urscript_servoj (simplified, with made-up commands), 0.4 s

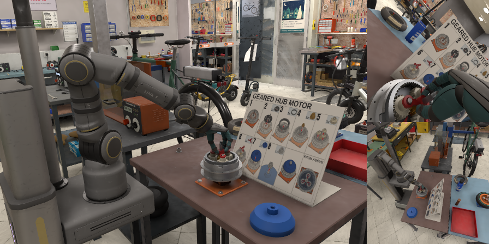R joints -25 -20 -56 136 9 13 -36, 399 -164 127, 15 -4 -99, 98 -15 15, 15, tips 13 26 104, 17 54 105, 3 54 104. Torso joints 466. Base. Camera -260 -860 520, 57 77 -29, 80 -60 -4
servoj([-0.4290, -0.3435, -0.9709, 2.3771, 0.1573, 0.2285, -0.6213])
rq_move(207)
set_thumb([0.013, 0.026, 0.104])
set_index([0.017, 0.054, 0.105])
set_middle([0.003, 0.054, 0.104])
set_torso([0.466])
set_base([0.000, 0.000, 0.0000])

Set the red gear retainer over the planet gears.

servoj([-0.3054, -0.3556, -0.8337, 2.3342, 0.1125, 0.3192, -0.5498])
rq_move(191)
set_thumb([0.013, 0.023, 0.104])
set_index([0.018, 0.057, 0.105])
set_middle([0.003, 0.057, 0.105])
set_base([0.000, 0.000, 0.0005])
